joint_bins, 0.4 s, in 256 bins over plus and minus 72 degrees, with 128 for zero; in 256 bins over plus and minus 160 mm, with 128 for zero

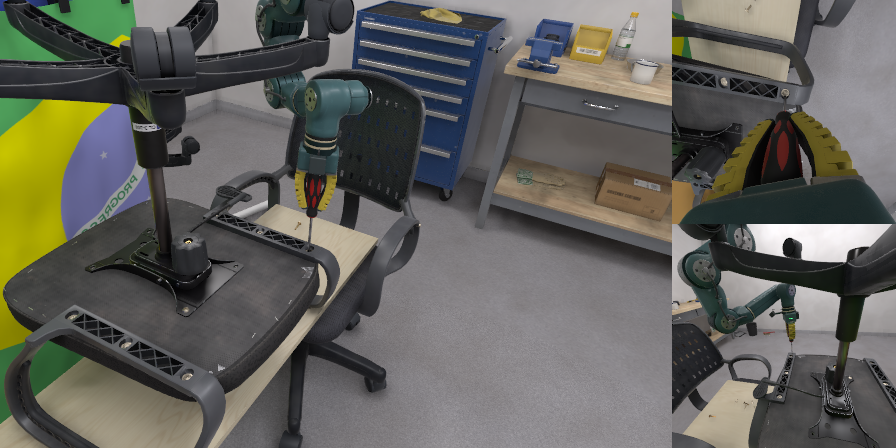R joints 31 -58 56 112 -5 -110 32, 116 -161 881, -3 -7 -100, 91 42 -6, 17. Torso joints 321. Base. Camera 529 -955 1425, -34 76 -55, 89 45 7

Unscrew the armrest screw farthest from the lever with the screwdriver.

133 125 127 132 133 133 33 9 128 128 128 128
